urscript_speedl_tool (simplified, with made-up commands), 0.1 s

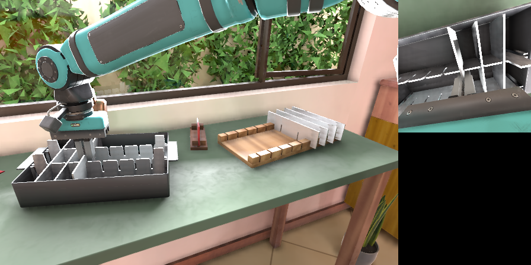R -261 299 489, 0 100 0, -99 0 -12, 2. Camera 1103, 0 41 91, 100 0 0

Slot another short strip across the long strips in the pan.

speedl(in_tool([-0.002, 0.003, 0.021, 0.00, 0.00, 0.00]), a=5)
rq_move(254)
